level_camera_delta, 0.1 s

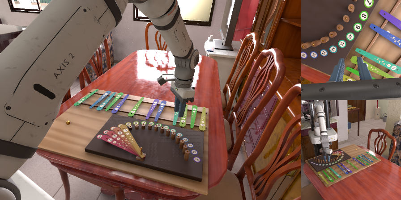R 130 411 609, -1 100 0, -30 0 95, 29. Base. Camera 513, 2 51 86, 100 -3 0

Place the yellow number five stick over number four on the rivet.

R551500526501457499500 B500500500
